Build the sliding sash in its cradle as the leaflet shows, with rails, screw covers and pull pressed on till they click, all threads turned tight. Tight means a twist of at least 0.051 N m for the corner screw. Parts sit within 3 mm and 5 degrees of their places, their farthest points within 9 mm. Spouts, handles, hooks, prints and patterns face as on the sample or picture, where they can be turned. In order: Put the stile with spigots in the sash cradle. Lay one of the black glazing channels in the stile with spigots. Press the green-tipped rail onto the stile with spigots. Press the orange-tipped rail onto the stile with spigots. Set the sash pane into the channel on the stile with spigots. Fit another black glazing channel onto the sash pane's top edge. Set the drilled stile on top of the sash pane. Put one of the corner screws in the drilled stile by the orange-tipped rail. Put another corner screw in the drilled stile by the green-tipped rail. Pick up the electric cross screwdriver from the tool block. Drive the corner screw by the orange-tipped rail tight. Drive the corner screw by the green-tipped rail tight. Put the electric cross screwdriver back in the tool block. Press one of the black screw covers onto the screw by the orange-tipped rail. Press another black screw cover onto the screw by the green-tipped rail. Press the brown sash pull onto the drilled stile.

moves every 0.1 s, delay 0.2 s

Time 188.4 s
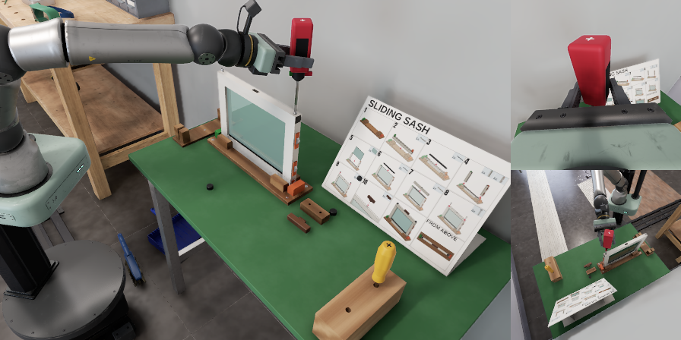C539 R524587455590527534536500407051e383568415

hold
R500499499
R500498500
R497493504
R492487509500501499500
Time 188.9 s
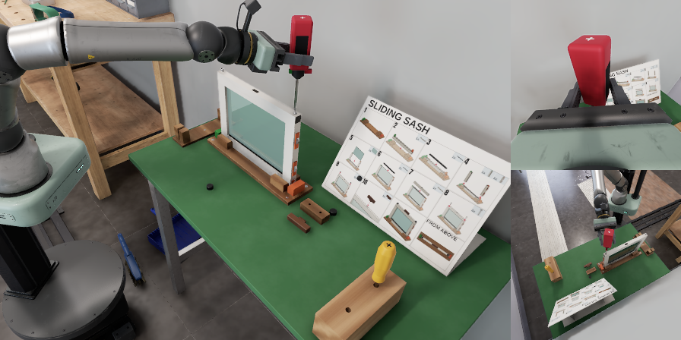C539 R523586455590526534536500407051e382567415

R484485518500502499500
R478488526500502500500
R474490533
R471492536500502500500
R470494537
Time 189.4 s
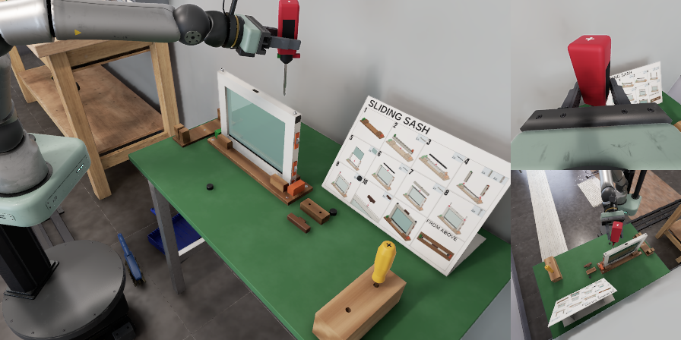C539 R516580465591526532533500406051e376559422

R470496537499501501500
R470498536499501501500
R469499538500502500500
R470501537
R471501537500501500500
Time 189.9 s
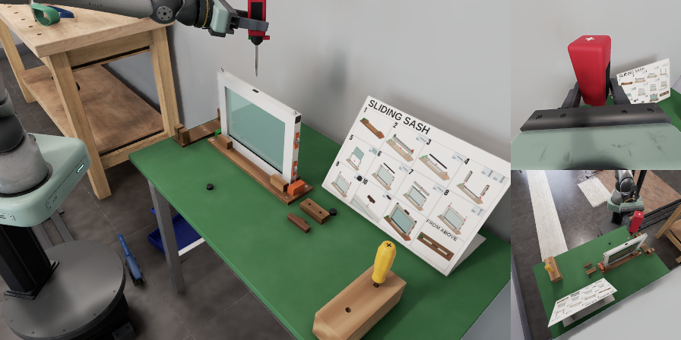C539 R500577483592526530531499405051e361547440

R474502532
R476502529500501500500
R478504526500502500500
R478506527
R480508523500502500500
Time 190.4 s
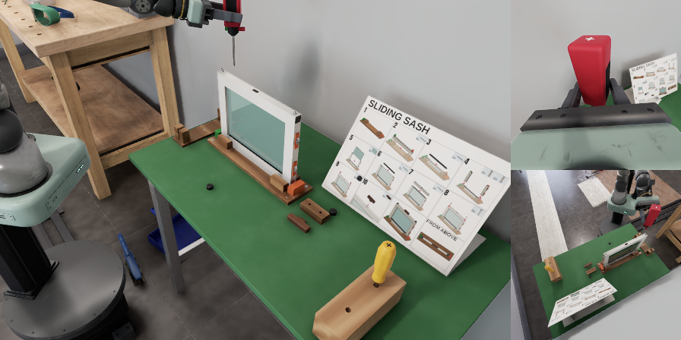C539 R485579502593526528529500404051e347542458

R486509516
R491506512
R497503505500500500500
R499500502
hold
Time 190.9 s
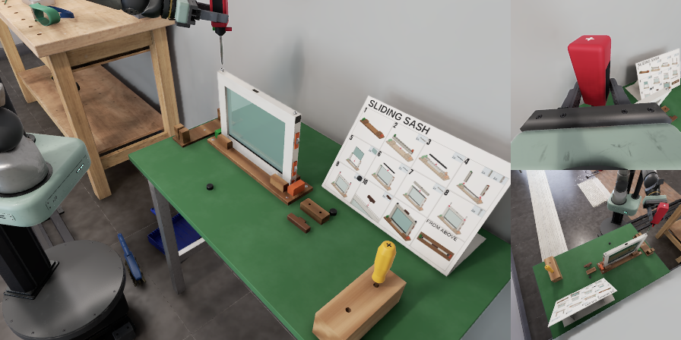C539 R476583513593526525526500403051e343541462

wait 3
R500499500
hold
hold
R500502500500501500500
R500505500
R500506500501501500500
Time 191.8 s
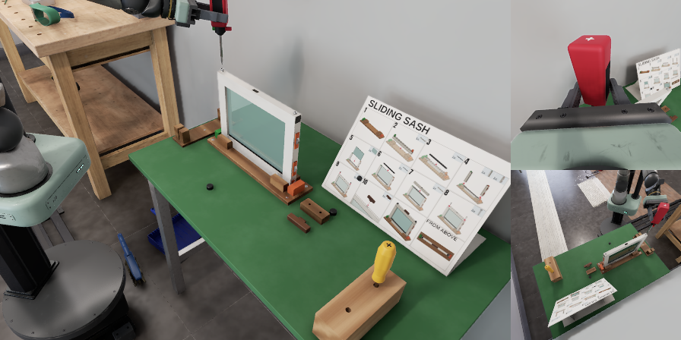C539 R476582513593526525526500403051e343541462

R500505499
R500505499
R500505500
R500505500
R500505501500500501500
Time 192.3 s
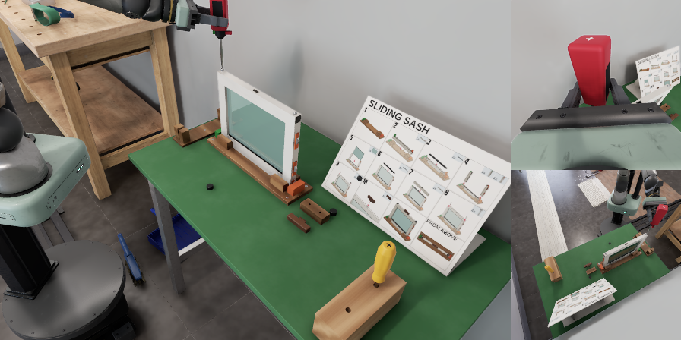C539 R476585513594526524525500403051e344541462

R500507501500500502500
R501509501
R501509501500500502500
R501509501
hold
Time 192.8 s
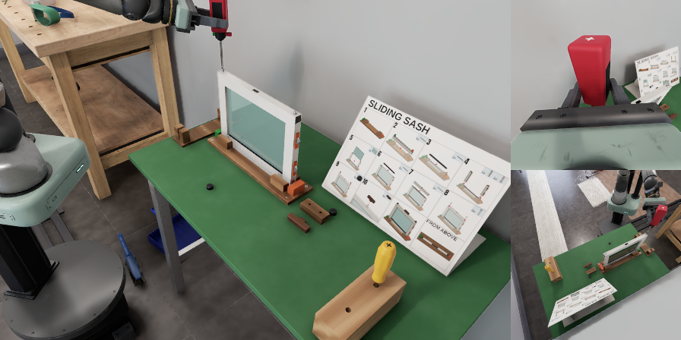C539 R476586513594525523524500403051e344541462

R501509500
hold
R501509501
R501509501
hold
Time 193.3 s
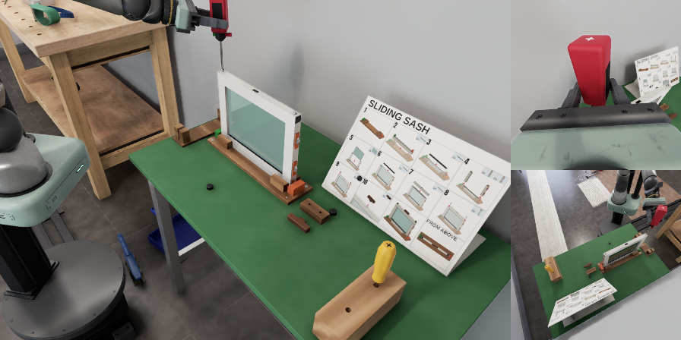C539 R476586513594526523524499403051e344541462

R501509500
hold
R500509501
hold
hold
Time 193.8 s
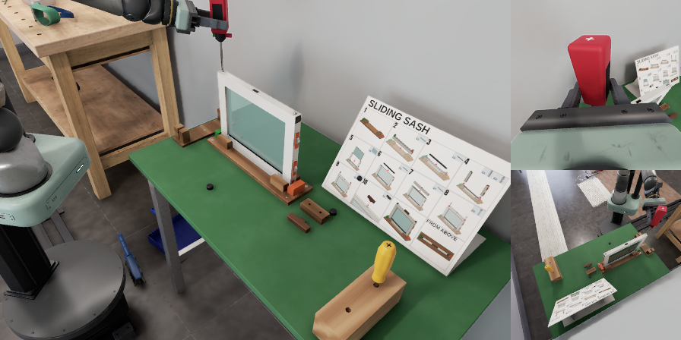C539 R476587513594526523524500403051e344541462

R501508501
R501508501
hold
R500508500
hold
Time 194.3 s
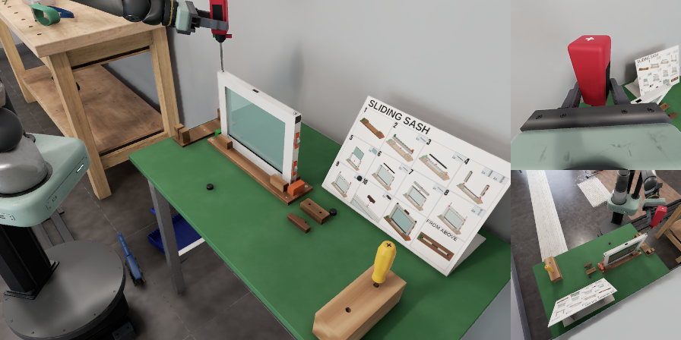C539 R476587513594526523524499403051e345541462

hold
R501508501
hold
hold
hold
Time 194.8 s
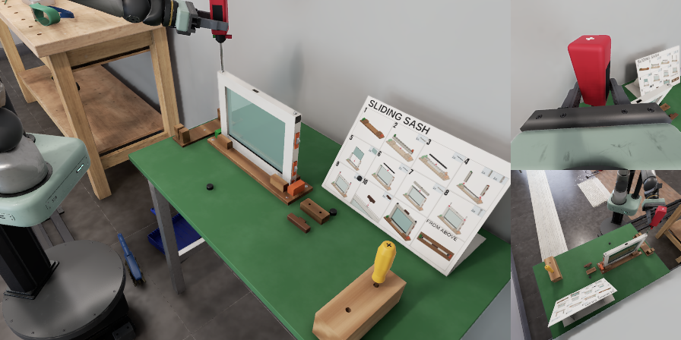C539 R476588513594526524525499403051e345541462

hold
hold
R500508500
hold
hold
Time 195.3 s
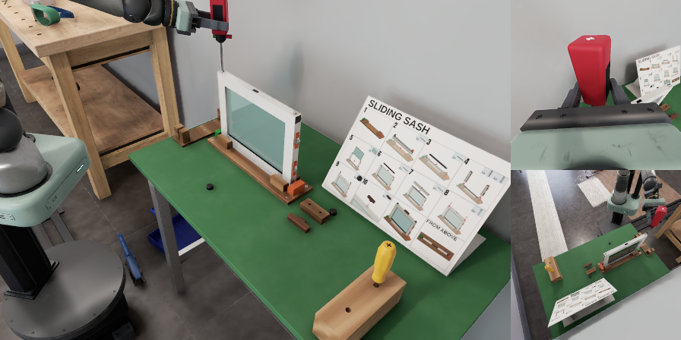C539 R476588513594526524525499403051e345541462

R500506501501497501500
R500503502501492500500
R500502502501491501500
R500501501500495501500
R499500501
R500498501
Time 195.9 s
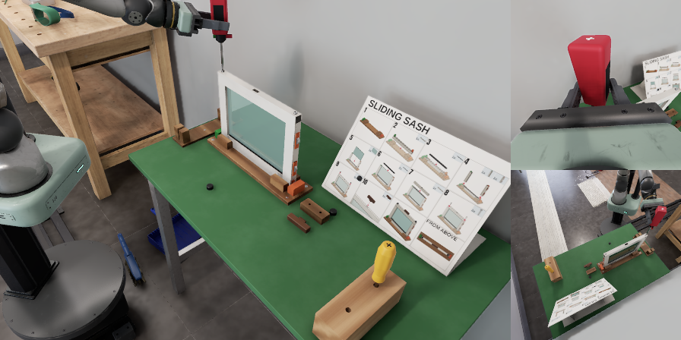C539 R476588513591525532533500406051e344541461

R500497500
R500495500501500500500
R500495500
R500497500
hold
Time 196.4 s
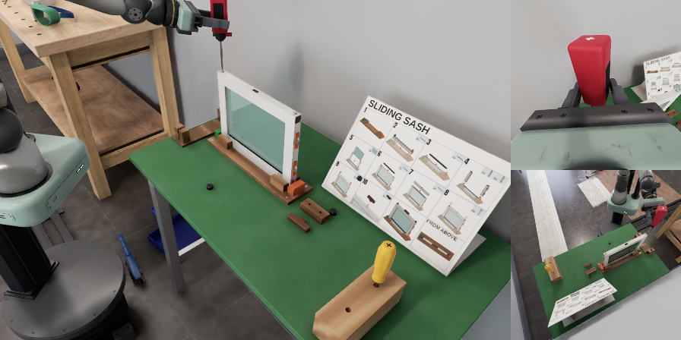C539 R476586513591526533534500406051e344541461

hold
R500498499
R503494493500502500500
R506490484500505500500
R512492470500508500500
R517496458500509500500
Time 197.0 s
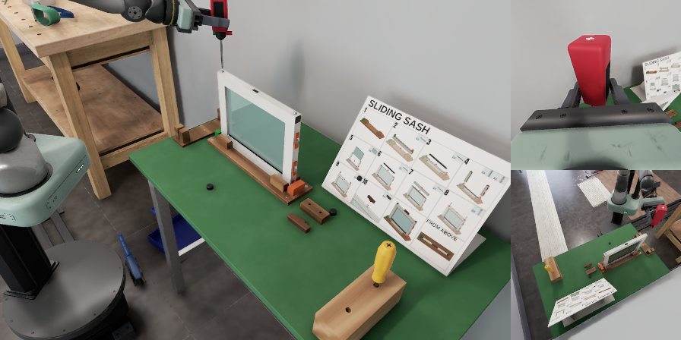C539 R476585512591526532533500406051e343541461

R520499451500509500500
R520501449500509499500
R521504449500509499500
R521505449500508500500
R520505450500507500500
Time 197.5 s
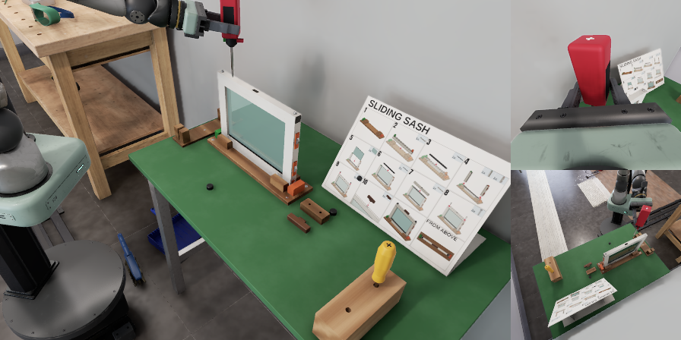C539 R486583489595526517518500402051e346541459

R520507450500507500500
R520508450500507500500
R520508449500506500500
R520508450500506500500
R519509451500506499500
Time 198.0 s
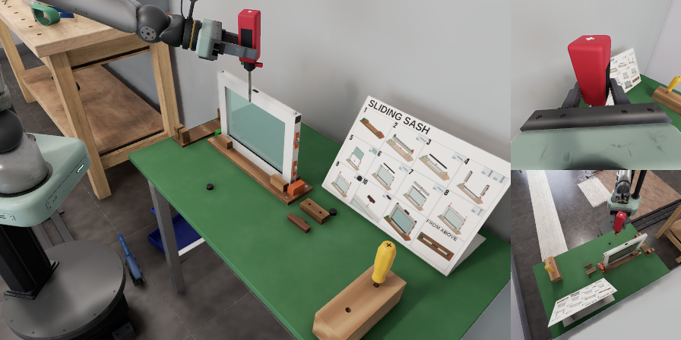C539 R496586464596526505505500400051e355543454

R519510451500506499500
R520510450500506500500
R520511452500506500500
R519512451500506500500
R519512451500506500500
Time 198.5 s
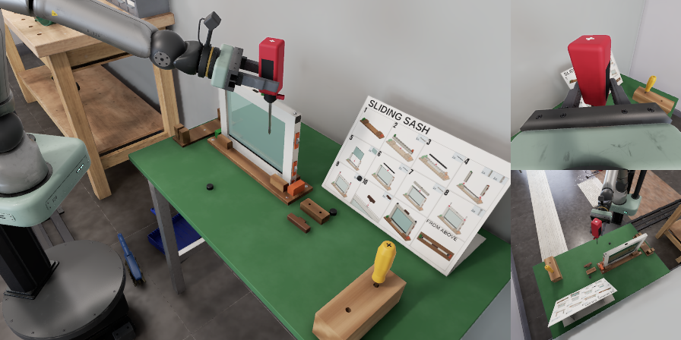C539 R509592433596526492492500400051e367548444

R519513452500506499500
R519514452500506499500
R518514451500506500500
R518515452500506500500
R519516453500506499500
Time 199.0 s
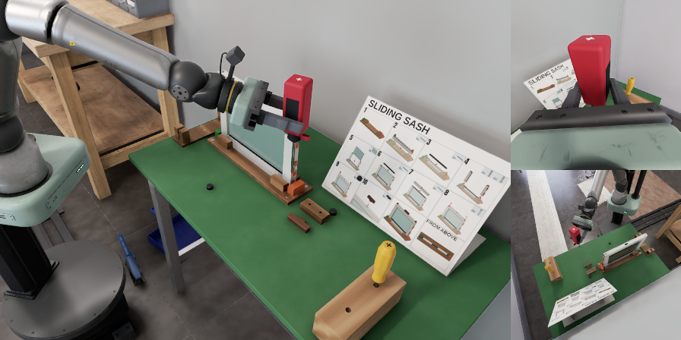C539 R520599406595525482481501402051e380557433

R518517453500506500500
R518518453499507500500
R518520454499507499500
R518522455500507499500
R516523454500508500500
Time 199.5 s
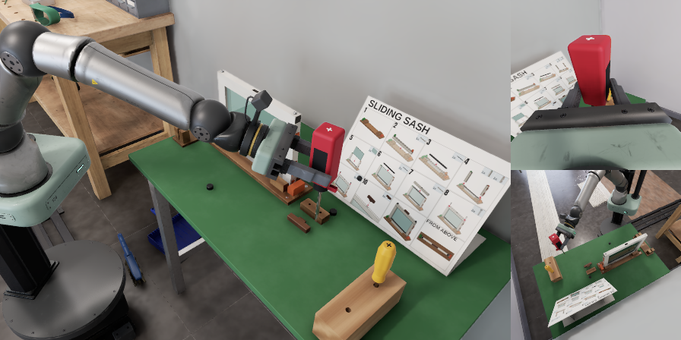C539 R530609379592526470469500405051e393571424

R516525457500509500500
R514526463500508499500
R512525470500508499500
R508520478500506500500
R506513488500504500500
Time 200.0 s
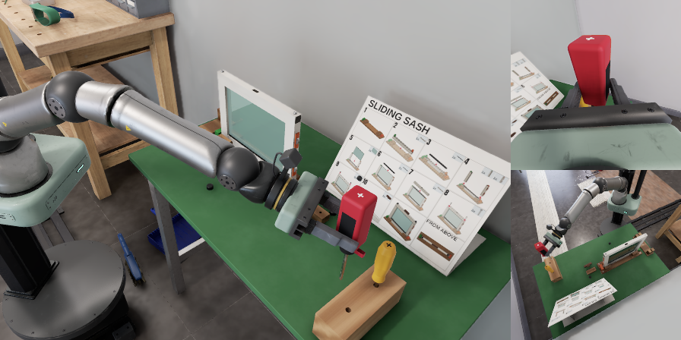C539 R540623355587526457456500410051e408594420

R502505494
hold
R500499500
hold
hold
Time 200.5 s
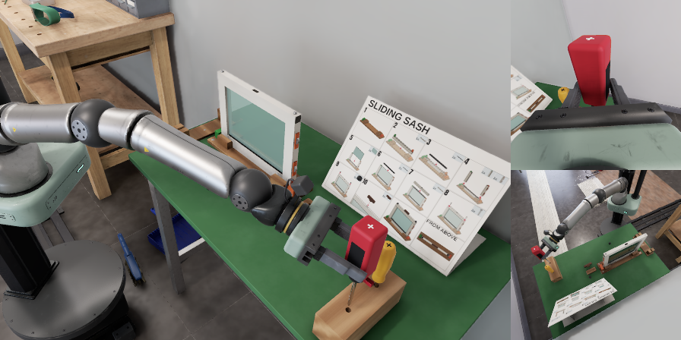C539 R542630348584526451450500414051e414607420

R500502501499501500500
R500506501
R500511501499501500500
R499515499
R501518501
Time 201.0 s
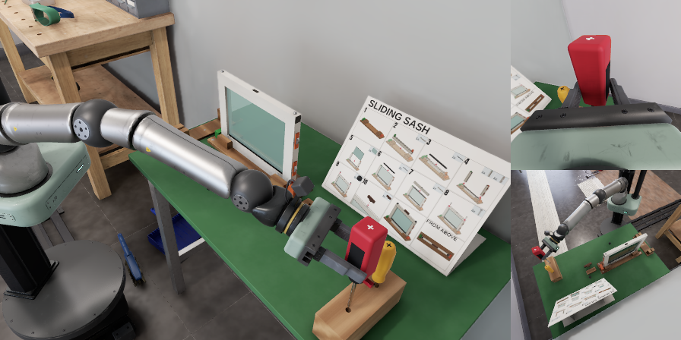C539 R543631348583526451449500414051e415608421

R500518500
R500520500
R500520500
R500518500
R500514500
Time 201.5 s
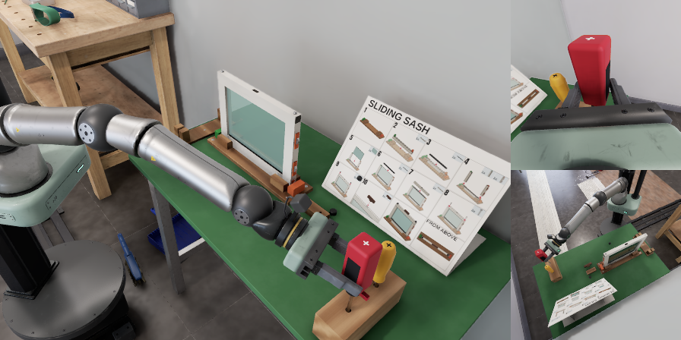C539 R543641348583525450448499414051e416611422

R499509500
R500504500
R500500500
R500501501
hold
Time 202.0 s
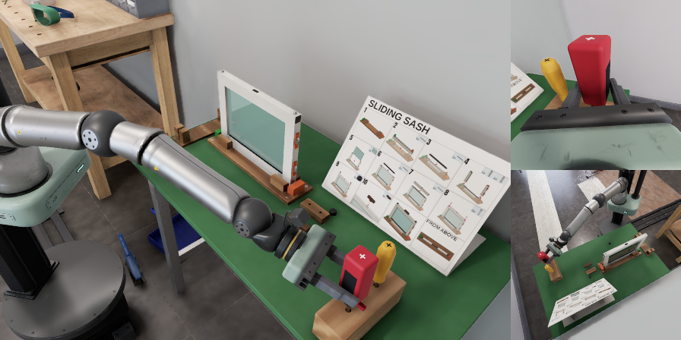C539 R543648348583525450448499414051e417615421

hold
hold
R500500500500500500510
hold
hold
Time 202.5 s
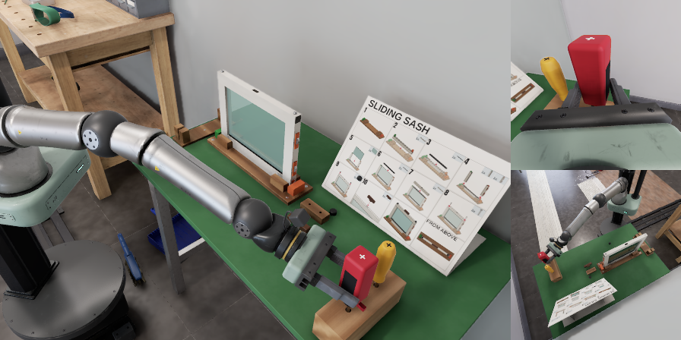C539 R543649348583525450448499414052e417615422

hold
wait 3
R491497505
R481494511
R476491518
R476495523501499501500
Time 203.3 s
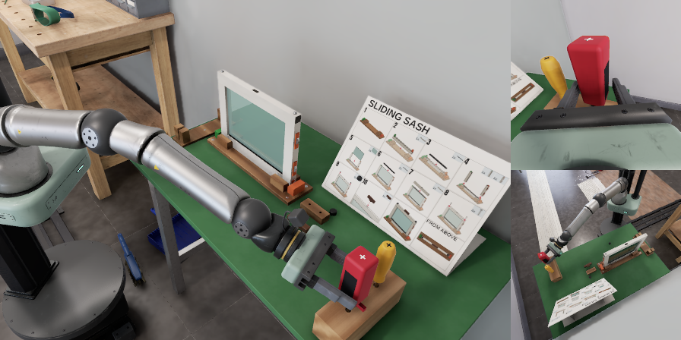C539 R542649348583525450448499414061e416611422

R485497535501495505500
R496501545502491508484
R504506551503489511500
R506508550502487512500
R509510550502486513500
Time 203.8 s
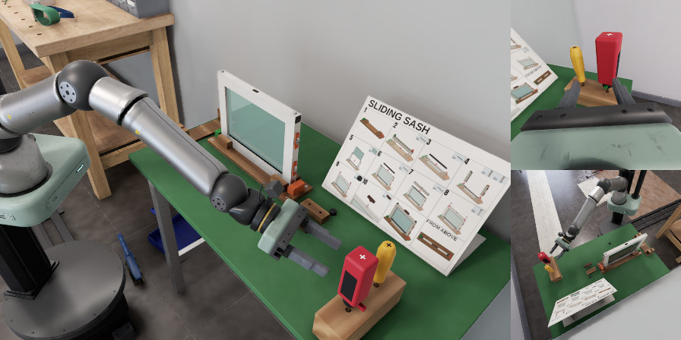C539 R532646366585531457455497411059e409589429

R509511547503486513500
R509512546503486513500
R509513545503486513500
R510515546503485512500
R511517545503486512500
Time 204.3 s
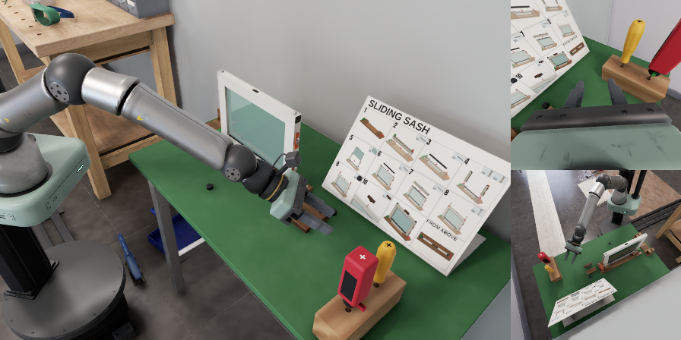C539 R536651393583553480480494402045e406586426

R511521546503486513500e517526506
R512525547502486512500e520531512
R511527541502489509500
R509527533502492507500
R507522523501495504500
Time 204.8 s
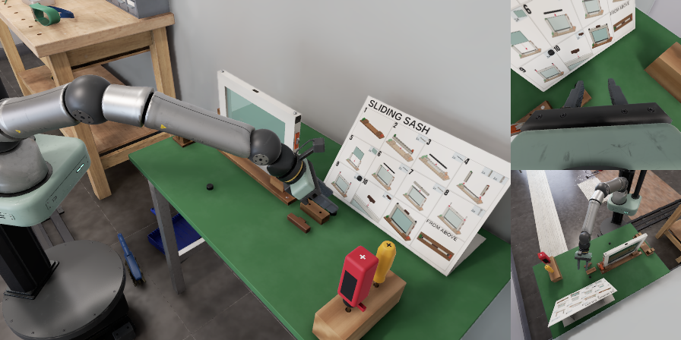C539 R542662419570572504509497400045e414599427

R505516514500498502500
R502508506
R501503502
hold
hold
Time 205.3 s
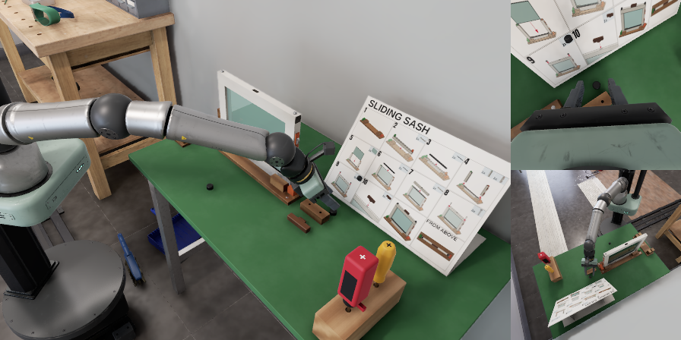C539 R545672430563577511517499401045e420610432

R503508500
R506517501
R506519502
R505514501
R505512501
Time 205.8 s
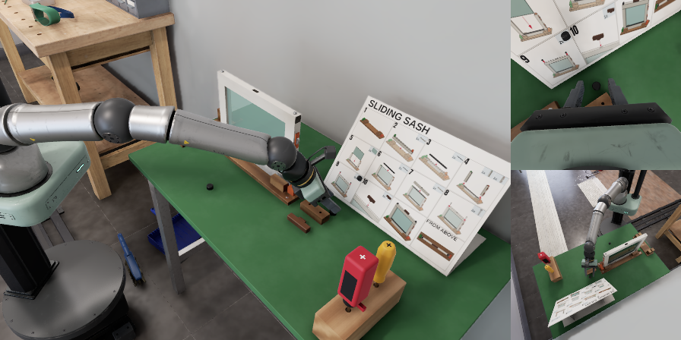C539 R547676431563577511517500401045e421615433

R504511501
R502506500
hold
hold
R500500500500500500460
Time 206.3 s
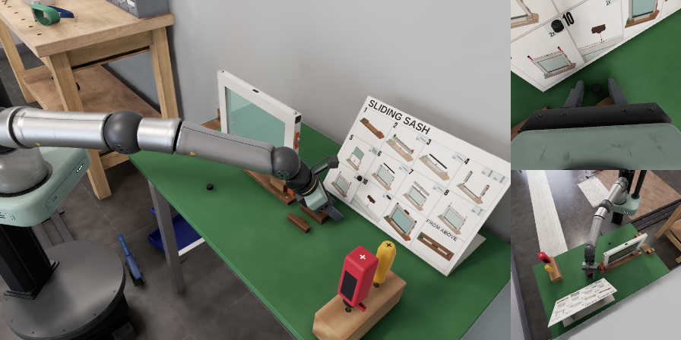C539 R549683431563577511517500401045e423623435

R500500500500500500460
R500500500500500500460
hold
hold
R500500500500500500479
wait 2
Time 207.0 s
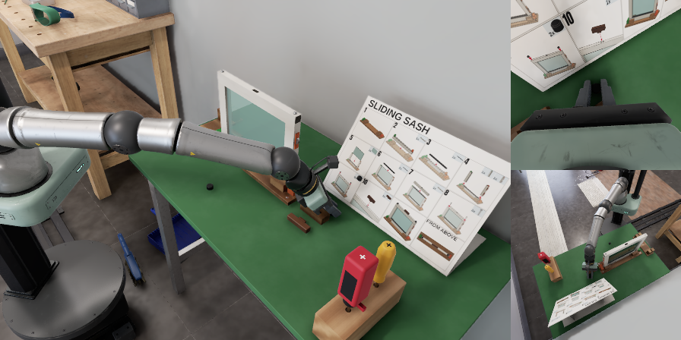C539 R549683431563577511517499401018e423623435

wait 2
R500490500
R499479500
R496470499
R493464500
R490455501
R488451503
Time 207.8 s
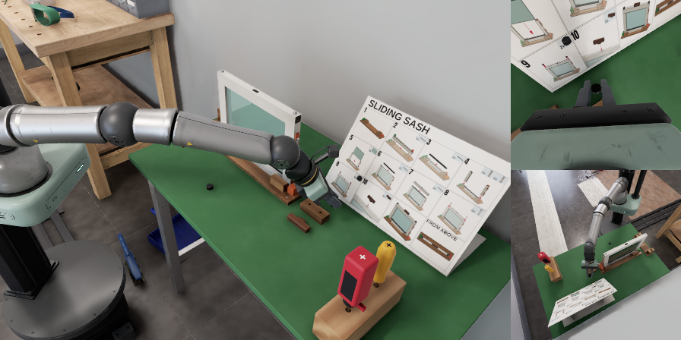C539 R548675431564576510517499401018e422617434

R486451504
R484452506
R481452508
R480453510
R479455512
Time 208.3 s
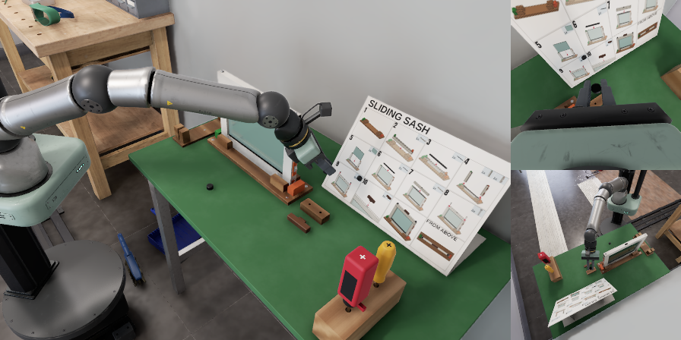C539 R540646433564576510517499401018e414595433

R477457515
R475459519
R476462522
R479471526
R484481529500501501500
